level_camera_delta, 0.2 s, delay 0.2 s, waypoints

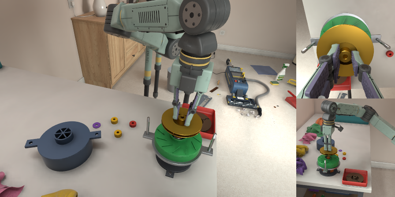R 105 307 352, 0 100 0, -94 0 35, 21. Base. Camera 489, 3 59 80, 100 -4 0

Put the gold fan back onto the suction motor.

R500503501500500500493 B500499500
